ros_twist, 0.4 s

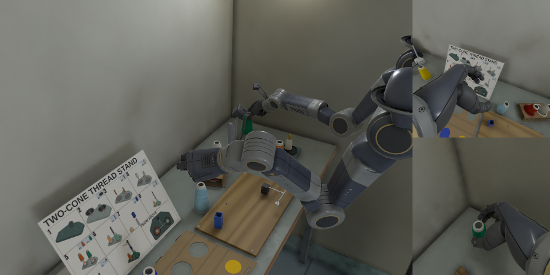R 698 -398 90, 60 16 -78, 27 -96 0, 47, tips 15 15 125, 24 77 125, 7 77 125, -10 40 66, -21 39 59. L 501 300 321, 43 -56 -71, -80 -60 0, 57, tips 15 -10 124, 24 -83 126, 6 -83 125, -10 -40 66, -22 -39 59. Base. Camera 78 919 865, 47 -71 -53, -84 -54 -2

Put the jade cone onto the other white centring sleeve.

right_twist: {linear: {x: 0.002, y: 0.001, z: -0.028}, angular: {x: 0.00, y: 0.00, z: 0.00}}
right_gripper: {position: 0.033}
right_thumb: {thumb_x: 0.000, thumb_y: 0.012, thumb_z: 0.000}
right_index: {index_x: 0.000, index_y: -0.016, index_z: 0.000}
right_middle: {middle_x: 0.000, middle_y: -0.016, middle_z: 0.000}
right_ring: {ring_x: 0.000, ring_y: 0.000, ring_z: 0.000}
right_little: {little_x: 0.000, little_y: 0.000, little_z: 0.000}
left_twist: {linear: {x: 0.000, y: 0.000, z: 0.000}, angular: {x: 0.00, y: 0.00, z: 0.00}}
left_gripper: {position: 0.058}
left_thumb: {thumb_x: 0.000, thumb_y: 0.000, thumb_z: 0.000}
left_index: {index_x: 0.000, index_y: 0.000, index_z: 0.000}
left_middle: {middle_x: 0.000, middle_y: 0.000, middle_z: 0.000}
left_ring: {ring_x: 0.000, ring_y: 0.000, ring_z: 0.000}
left_little: {little_x: 0.000, little_y: 0.000, little_z: 0.000}
cmd_vel: {linear: {x: 0.000, y: 0.000}, angular: {z: 0.000}}
